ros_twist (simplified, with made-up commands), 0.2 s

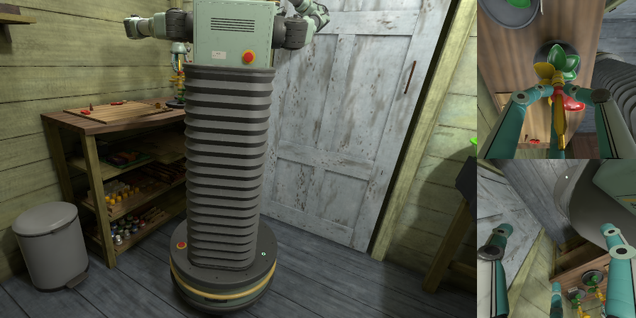R 239 -138 1171, 0 0 -100, 0 100 0, 142, tips 0 -82 147, 71 41 147, -71 41 147. L 524 368 1016, 0 -1 -100, 5 -100 1, 21, tips 0 20 146, 12 -7 146, -18 -10 146. Base. Camera -997 -95 1117, 92 5 -39, 8 -100 6

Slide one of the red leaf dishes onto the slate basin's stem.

right_twist: {linear: {x: 0.000, y: 0.000, z: 0.000}, angular: {x: 0.00, y: 0.00, z: 0.00}}
right_gripper: {position: 0.142}
right_thumb: {thumb_x: 0.000, thumb_y: 0.000, thumb_z: 0.000}
right_index: {index_x: 0.000, index_y: 0.000, index_z: 0.000}
right_middle: {middle_x: 0.000, middle_y: 0.000, middle_z: 0.000}
left_twist: {linear: {x: 0.003, y: -0.001, z: -0.002}, angular: {x: 0.00, y: 0.00, z: 0.00}}
left_gripper: {position: 0.006}
left_thumb: {thumb_x: 0.000, thumb_y: 0.015, thumb_z: 0.006}
left_index: {index_x: 0.019, index_y: -0.012, index_z: 0.010}
left_middle: {middle_x: -0.024, middle_y: -0.019, middle_z: 0.013}
cmd_vel: {linear: {x: 0.000, y: 0.000}, angular: {z: 0.00}}
